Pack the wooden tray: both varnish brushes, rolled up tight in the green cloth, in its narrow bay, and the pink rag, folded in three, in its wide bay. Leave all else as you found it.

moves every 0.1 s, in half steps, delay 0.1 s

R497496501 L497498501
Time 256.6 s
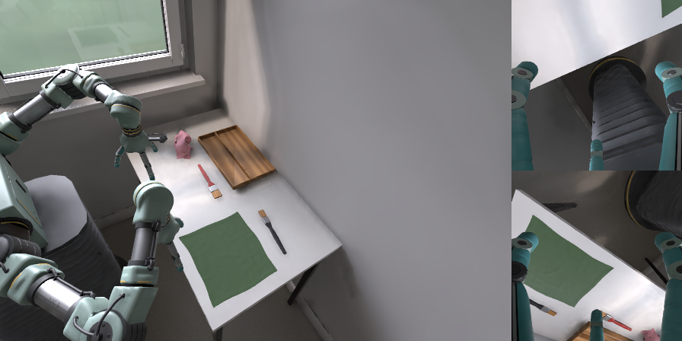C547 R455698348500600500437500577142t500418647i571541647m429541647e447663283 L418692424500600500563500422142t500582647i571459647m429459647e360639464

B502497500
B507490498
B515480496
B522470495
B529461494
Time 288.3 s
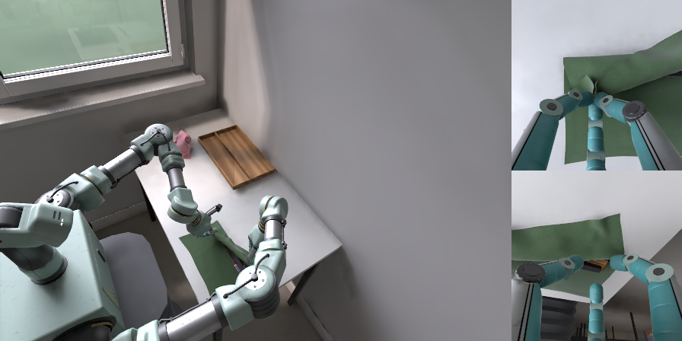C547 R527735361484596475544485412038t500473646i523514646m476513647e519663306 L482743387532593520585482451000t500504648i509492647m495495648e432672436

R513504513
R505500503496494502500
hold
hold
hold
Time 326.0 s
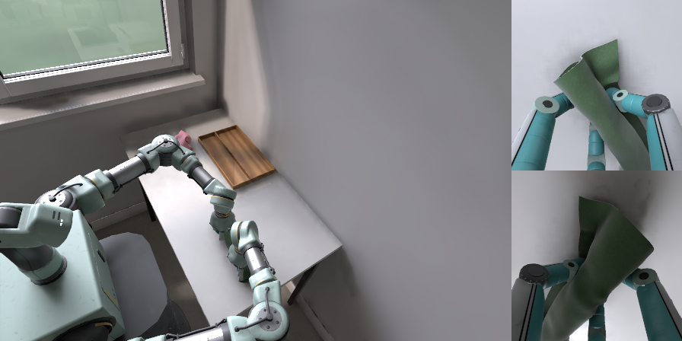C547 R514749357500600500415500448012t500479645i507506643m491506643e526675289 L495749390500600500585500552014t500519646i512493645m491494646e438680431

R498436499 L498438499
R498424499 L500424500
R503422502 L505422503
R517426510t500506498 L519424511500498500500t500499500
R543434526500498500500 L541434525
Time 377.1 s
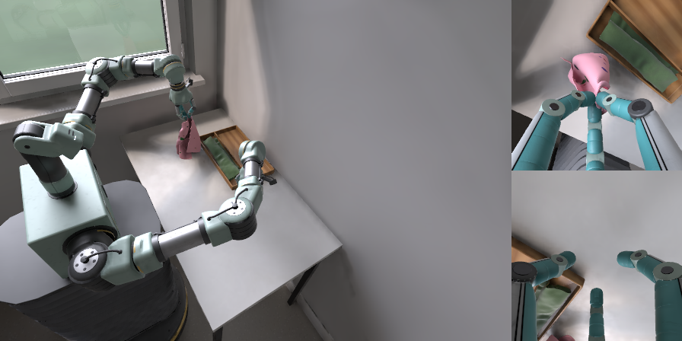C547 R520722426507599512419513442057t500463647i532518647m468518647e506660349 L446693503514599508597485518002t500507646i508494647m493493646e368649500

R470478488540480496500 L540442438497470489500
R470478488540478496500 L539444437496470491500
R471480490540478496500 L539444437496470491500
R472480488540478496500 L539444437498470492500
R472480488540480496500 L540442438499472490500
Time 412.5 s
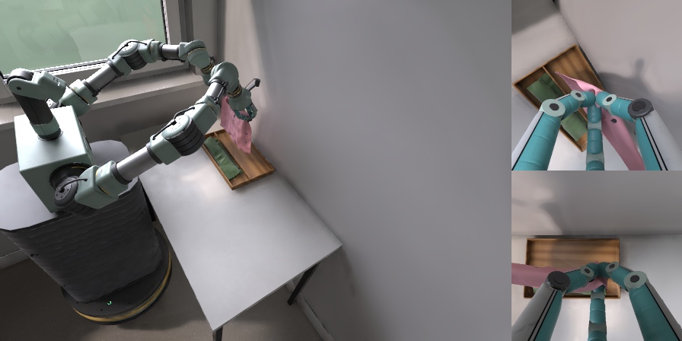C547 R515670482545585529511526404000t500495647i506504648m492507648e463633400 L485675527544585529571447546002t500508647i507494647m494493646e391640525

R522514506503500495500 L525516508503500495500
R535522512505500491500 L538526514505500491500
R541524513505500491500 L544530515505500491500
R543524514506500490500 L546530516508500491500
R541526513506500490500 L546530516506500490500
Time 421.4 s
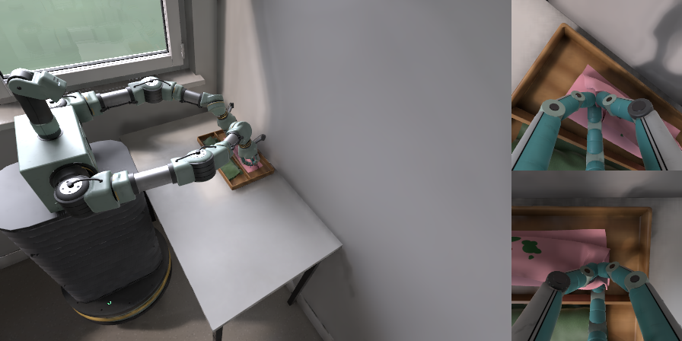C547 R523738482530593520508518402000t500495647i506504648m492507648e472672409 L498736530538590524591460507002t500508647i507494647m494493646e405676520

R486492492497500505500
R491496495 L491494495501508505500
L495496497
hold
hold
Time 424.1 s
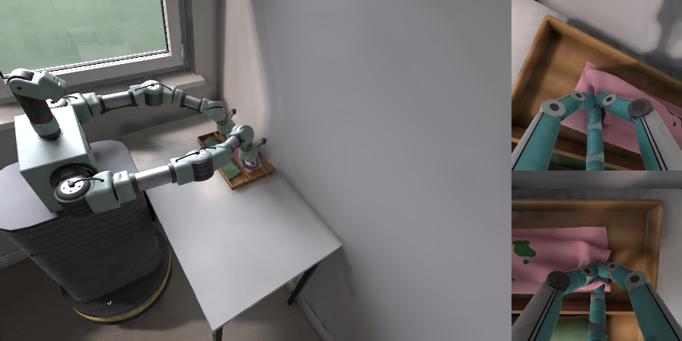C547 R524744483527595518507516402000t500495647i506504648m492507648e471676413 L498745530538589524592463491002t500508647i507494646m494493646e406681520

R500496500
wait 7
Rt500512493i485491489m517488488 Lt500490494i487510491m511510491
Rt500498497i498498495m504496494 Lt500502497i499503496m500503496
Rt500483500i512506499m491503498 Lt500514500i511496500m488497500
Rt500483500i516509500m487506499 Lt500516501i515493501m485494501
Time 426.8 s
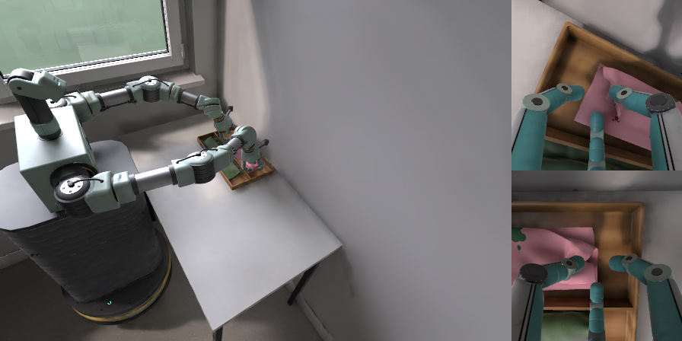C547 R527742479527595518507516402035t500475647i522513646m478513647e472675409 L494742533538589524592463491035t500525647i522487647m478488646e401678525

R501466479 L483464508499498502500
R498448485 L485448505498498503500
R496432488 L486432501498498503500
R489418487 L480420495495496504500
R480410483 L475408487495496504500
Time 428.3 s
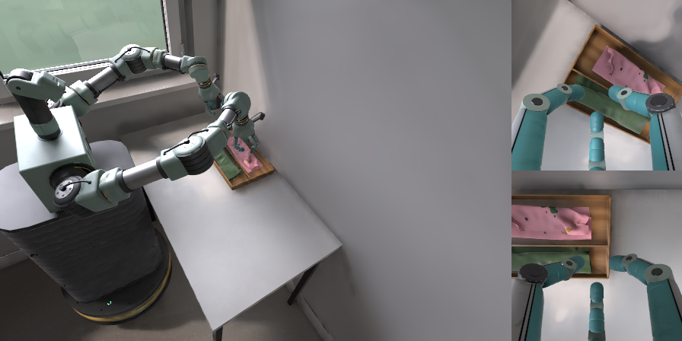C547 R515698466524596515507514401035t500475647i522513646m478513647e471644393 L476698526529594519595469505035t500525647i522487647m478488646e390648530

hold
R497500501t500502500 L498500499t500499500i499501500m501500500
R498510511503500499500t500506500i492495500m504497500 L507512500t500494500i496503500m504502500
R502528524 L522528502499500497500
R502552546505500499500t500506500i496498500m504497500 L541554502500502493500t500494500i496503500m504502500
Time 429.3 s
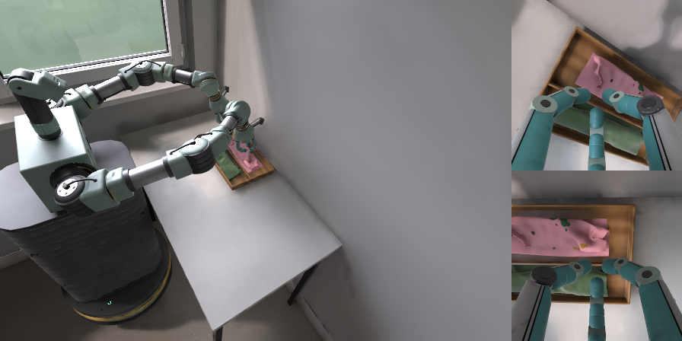C547 R517715481525595521507519402015t500485646i513507646m486508646e472655403 L490715528535592517593464503018t500516646i515492646m484491646e398660527

R505590573510498495500t500498501i502501501 L565590505500504488500t500500501i500500501
R504584566510500495500i504503502 L559584503500504488500t500502501
R503572549 L543572503501502491500
R500558531505500496500 L526560504t500501500
R499548513 L512550503502500497500
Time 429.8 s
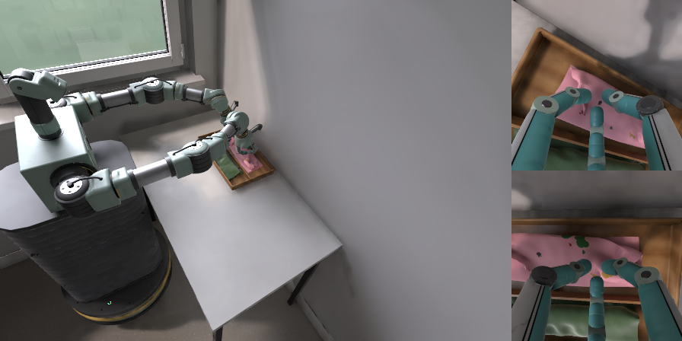C547 R518734496527592527508526404015t500484647i513508646m487508646e468671417 L504734529542589516591458501016t500516647i514492647m486492646e407675517

R497544505504500498500 L503546502502500497500
R499540497 L496540502
R502532489501500498500 L490532505
R506520483498500499500 L483518508502500501500
R507508476497500498500 L478508510
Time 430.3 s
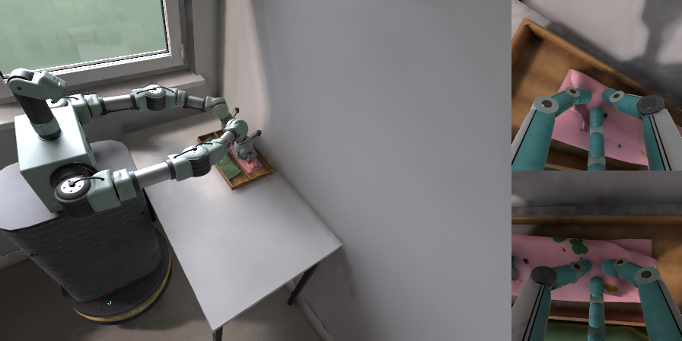C547 R519743497528592528509527404015t500484647i513508646m487508646e467678419 L505744530543589517590456501016t500516647i514492647m486492646e409683515

R508502472496500500500 L473500509502498504500
R509500470496500500500 L473498509502498504500
R508498472 L474496508
R508498472497502501500 L476498509502500504500
R508498472495502501500 L476498509501500505500
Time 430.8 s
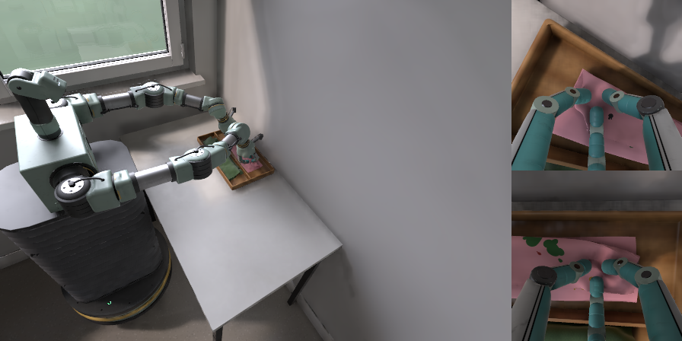C547 R521744492529592526509524403015t500484647i513508646m487508646e469678416 L501745532541589518591458501016t500516647i514492647m486492646e406682519

R509496470 L477498507
R508496472 L475496506500500504500
R510496471497500501500 L476496504501500503500
R508496472497500501500 L477496503502498504500
R508496472496500500500 L476498504502498504500
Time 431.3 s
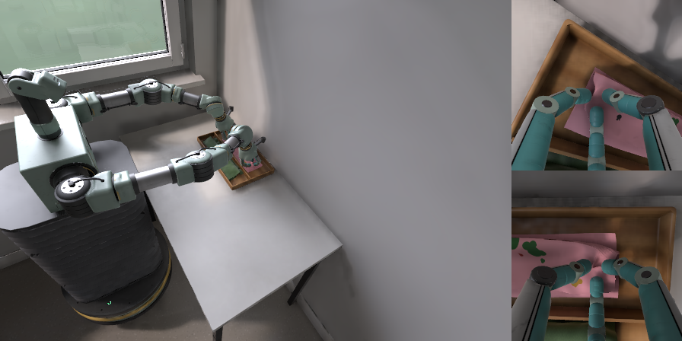C547 R524745486528593523508521403015t500484647i513508646m487508646e471677413 L496745534538590519592461500016t500516647i514492647m486492646e403681523

R508496472496500500500 L478496505
R508494472 L478492505500500504500
R507484474496502502500 L480482506500500504500
R505472477t500496500i504502500m496502500 L481470505500500504500t500504500i504498500m496498500
R500460484496500502500t500488500i511506500m489507500 L482460503501500503500t500513500i511494500m489494500
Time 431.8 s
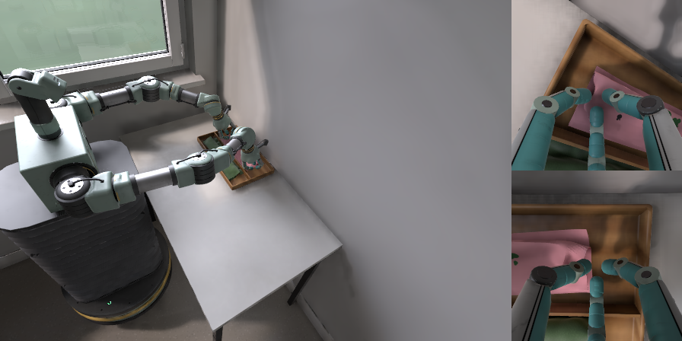C547 R527743481528594520507519402015t500484647i513508646m487508646e472676410 L492744536535592520593464501016t500516647i514492647m486492646e401679526

R498452485t500486500i512507500m487507500 L484452500501500503500t500514500i512493500m488493500
R491436488497500501500m490506500 L484438495500500504500
R486424484496500502500i505503500 L485422491500500504500
R483410482 L482410484500498504500
R477404477496500502500 L475402480500498504500e493452500
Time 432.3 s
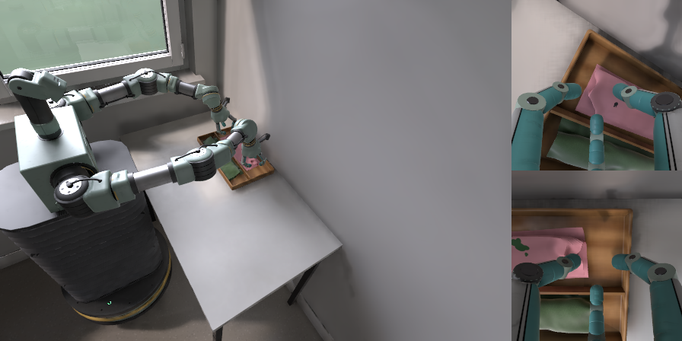C547 R526731478526595518507517402044t500470647i526515646m474515646e473669407 L489732535533592520594466501044t500531647i526485647m474485646e399672528

R468394469 L465394474e485440505
R458386461496500502500 L456386468498496503500e477434507
R455384454498500503500 L451384465496496502500
R455388454497500505500 L451388465495496504500
R463408461 L458408472
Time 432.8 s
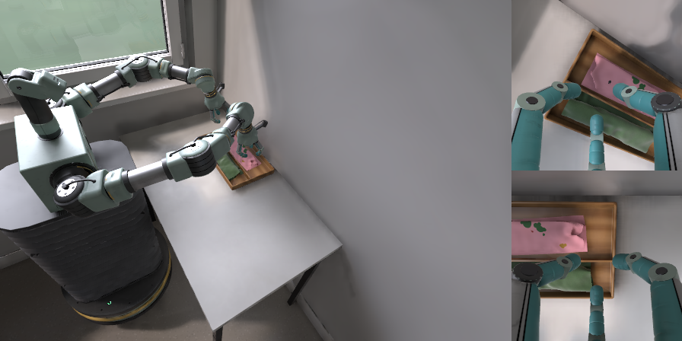C547 R519708471525595516507515401045t500469647i526515646m473515646e473653398 L481709530530593520595468504045t500531647i526485647m474485646e394657530

R472432473498500503500 L469432479498498503500
R484462483 L481462489
R491482492 L491482495
hold
hold
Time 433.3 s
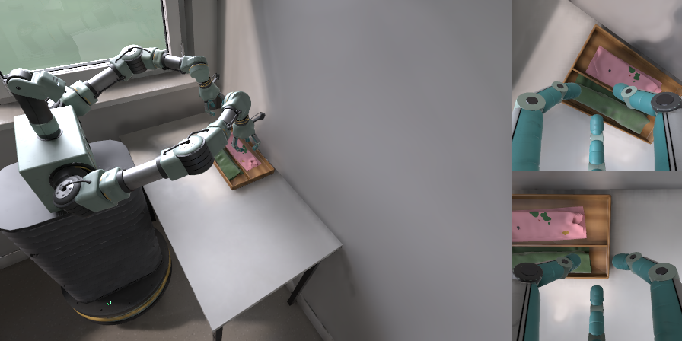C547 R515698466523596515507514401045t500469647i526515646m473515646e471644392 L476698526529594519595470505045t500531647i526485647m474485646e390648530

hold
hold
hold
hold
hold
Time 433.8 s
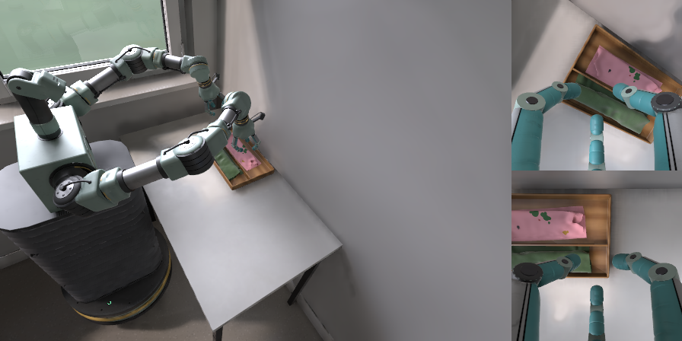C547 R514697466523596515507514401045t500469647i526515646m473515646e471644392 L476698526529594519595470505045t500531647i526485647m474485646e390648530

hold
hold
hold
hold
hold
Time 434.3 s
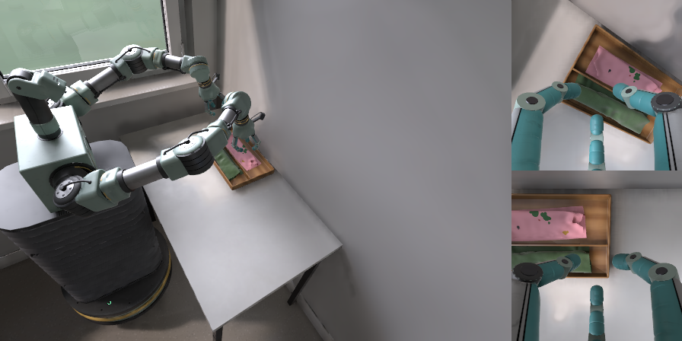C547 R514697466523596515507514401045t500469647i526515646m473515646e471644392 L476698526529594519595470505045t500531647i526485647m474485646e390648530

done
